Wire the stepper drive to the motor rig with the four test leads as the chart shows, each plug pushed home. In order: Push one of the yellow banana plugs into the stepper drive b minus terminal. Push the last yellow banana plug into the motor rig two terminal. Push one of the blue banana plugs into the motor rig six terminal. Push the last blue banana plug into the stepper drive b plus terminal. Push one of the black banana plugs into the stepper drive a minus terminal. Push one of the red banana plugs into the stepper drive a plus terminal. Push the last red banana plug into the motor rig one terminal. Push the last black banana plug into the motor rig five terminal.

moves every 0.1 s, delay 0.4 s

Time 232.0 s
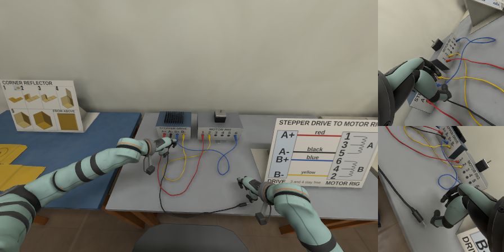C546 R558639292502600497464503593014t515521591i515558592m505537562e599617211 L482621331521595521435530430013t514479590i514442592m505464562e392594272

hold
hold
hold
hold
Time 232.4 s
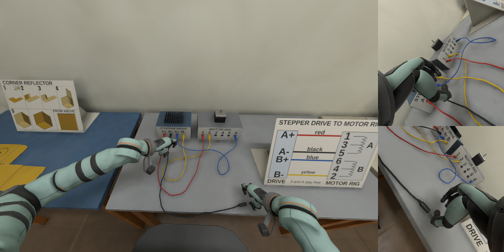C546 R560641288500600500471500596014t515521591i515558592m505537562e597615202 L482621331521595521435530430013t514479590i514442592m505464562e392594272

R499499500
hold
hold
hold
R493502495501504500500
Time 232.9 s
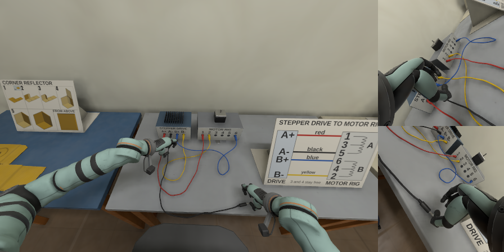C546 R560642288500600499471501596014t515521591i515558592m505537562e598615202 L482621331521595521435530430013t514479590i514442592m505464562e392594272

R486507491501507500500
R486509491501507500500
R489510492500506500500
R494511495500503500500
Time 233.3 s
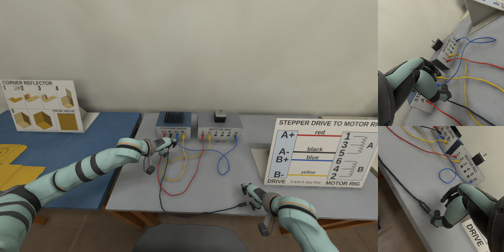C546 R560642288500600500472500596014t515521591i515558592m505537562e597615202 L482621331521595521435530430013t514479590i514442592m505464562e392594272

R498511498
R500506499
hold
hold
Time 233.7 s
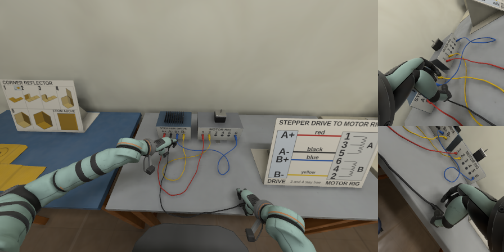C546 R554647285500600500482500598014t515521591i515558592m505537562e588617196 L482621331521595521435530430013t514479590i514442592m505464562e393594272

Ri499500500
hold
R500500500
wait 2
Rt500503500i500497500
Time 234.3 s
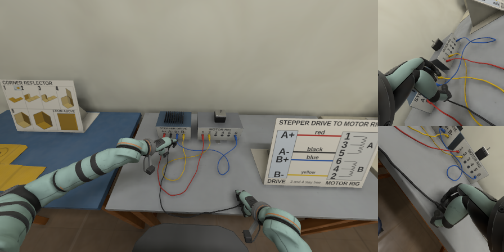C546 R554649285500600500482500598014t515521591i514558592m505537562e588616195 L482621331521595521435530430013t514479590i514442592m505464562e393594272

R501500499t500505500i501495500
hold
Ri500496501
R500500500t500502500i500496501
Ri500495500
Rt500502500i501495500
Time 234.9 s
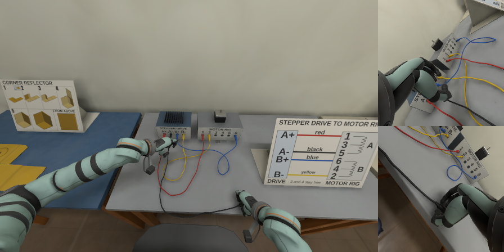C546 R554650285500600500482500598009t515524591i515554591m505537562e588616195 L482621331521595521435530430013t514479590i514442592m505464562e393594272

Rt500503500i500495500
Rt500501499i500499499
R500499500t501504497i501497497m500500498
R501492505t501507496i501493496m500500497
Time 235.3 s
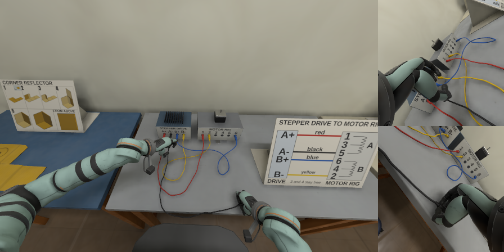C546 R554650285500600500482499598004t515526591i515549591m506537562e588617195 L482621331521595521435530430013t514479590i514442592m505464562e393594272

R501483511499499500500t501508496
R500481515497495499500t501508497i502492497m500500497
R499481517495490497500
R498481518493487497500t501509497i501492496m500500497
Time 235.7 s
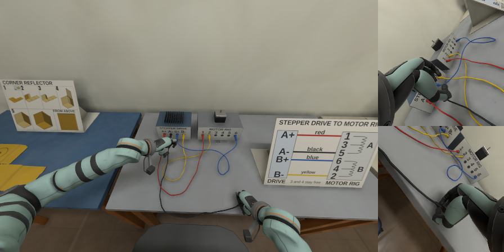C546 R554650285500600500482500598003t515527590i515548591m506537562e588617195 L482621331521595521435530430013t514479590i514442592m505464562e393594272

R498482519492485497500
R498481519492484496500
R498481519492484496500m500500498
R498482520492484496500
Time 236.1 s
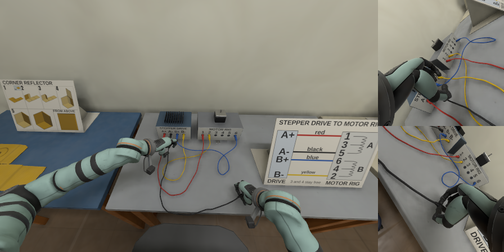C546 R554642292503600495472506596001t515528590i517547591m506537558e589621207 L482621331521595521435530430013t514479590i514442592m505464562e393594272

R499482521492484496500
R499483523494483496500m500500498
R499484525495483496500
R500484526496483496500e503481543
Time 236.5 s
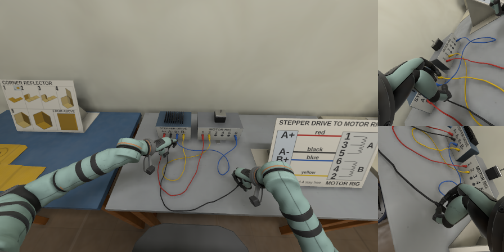C546 R553634300511598484450519585001t515528590i515547591m506537555e593621230 L482621331521595521435530430013t514479590i514442592m505464562e392594272

R500484526497483496500e499482540
R499485526497483495500e497480538
R499485526497483495500e495479536
R500486527497483496500e492480533
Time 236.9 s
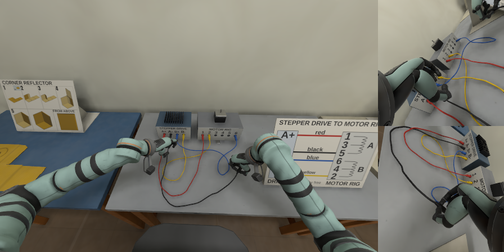C546 R553627311523595480432530567001t515528590i516547591m506537553e599614253 L482621331521595521435530430013t514479590i514442592m505464562e392594272

R500490528497482496500
R502498532498482496500e488483527
R504506537499483497500e481488523
R506515541500483498500
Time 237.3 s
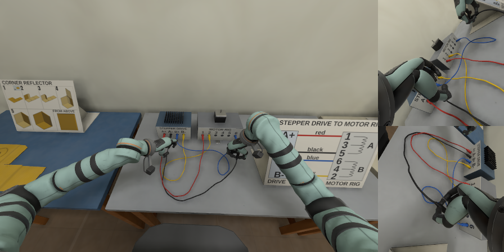C546 R553621323535592482420539545001t515528590i516547591m506537553e598605270 L482621331521595521435530430013t514479590i514442592m505464562e392594272

R507521540501484499500
R506522533501486499500
R504519524502489498500
R503519514
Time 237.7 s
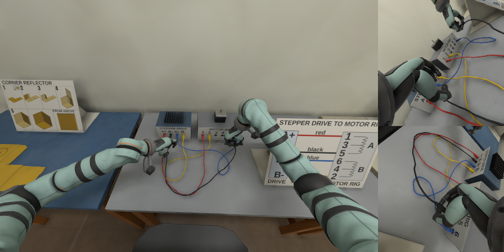C546 R555622339543589489413545520001t515528590i516547591m506537553e592597282 L482620330521595521435530430013t514479590i514442592m505464562e392594271

R502519506502498500500
R501518502
R501516500
R500509499
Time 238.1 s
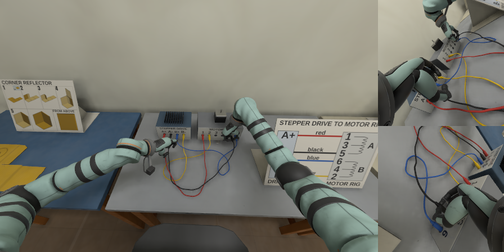C546 R557632353546589497411546503001t515528590i516547591m506537553e581595288 L482621330521595521435530430013t514479590i514442592m505464562e393594271

hold
hold
hold
hold
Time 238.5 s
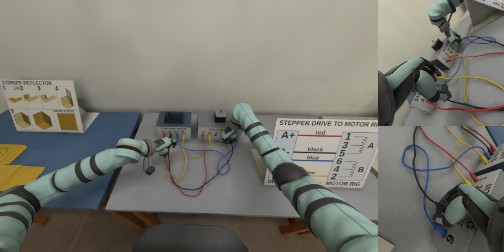C546 R558640355546589498411546503001t515528590i516547591m506537553e578596289 L482621330521595521435530430013t514479590i514442592m505464562e392594271

hold
hold
R501498498
hold
R501499499
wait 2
R501497499500501500500
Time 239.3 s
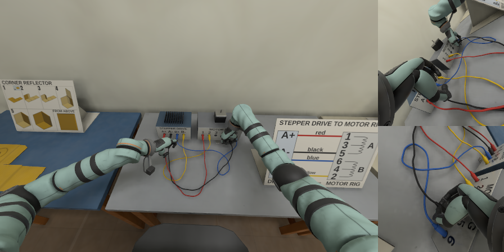C546 R558640354546589499411546503001t515528590i516547591m506537553e578597288 L482621330521595521435530430013t514479590i514442592m505464562e392594271

R501497500
R501498501501501500500
R501498501
R501498501
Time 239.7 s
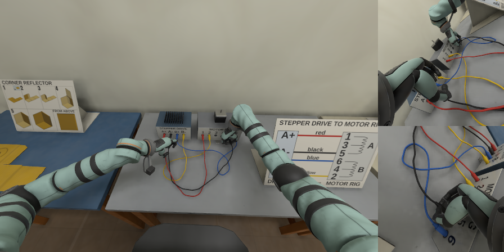C546 R558640355546589498411546503001t515528590i516547591m506537553e578597288 L482621330521595521435530430013t514479590i514442592m505464562e392594271

R500498502
R500499502
R500499502
R500498501
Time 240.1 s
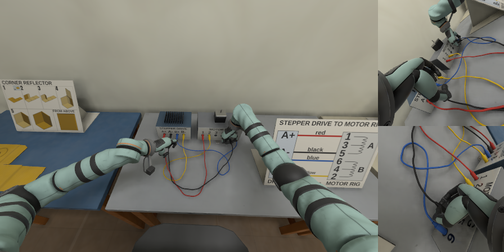C546 R558640355546589498411546505001t515528590i516547591m506537553e578596288 L482621330521595521435530430013t514479590i514442592m505464562e392594271

R501498501
R501498500
hold
hold
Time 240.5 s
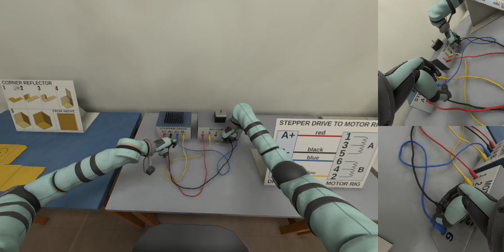C546 R558640357546589498411546505001t515528590i516547591m506537553e578595289 L482621330521595521435530430013t514479590i514442592m505464562e392594271

R500498500502500500500t502511495i502490494m500501500
R500498500504499499500t503518490i504484489
R500498500506497499500t504521487i505481485
R499498501508495500500t503522487i504480485
